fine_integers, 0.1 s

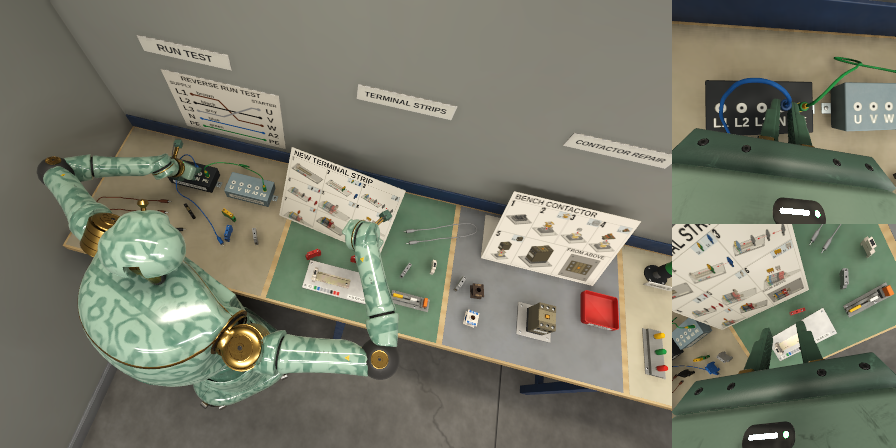R 489 -293 314, 36 13 -93, 3 -99 -13, 34. L 436 415 98, 54 9 -84, 15 -99 -1, 12. Base. Camera 44 -457 1415, 36 21 -91, 58 -82 4
48942,-29256,31359,-29589,-121,-5476,3396,43585,41451,9813,-29563,-2223,-8708,1219,0,0,0

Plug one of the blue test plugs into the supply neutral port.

48917,-29273,31369,-29588,-119,-5474,3396,43530,41498,8669,-29554,-2223,-8707,0,6,-4,0
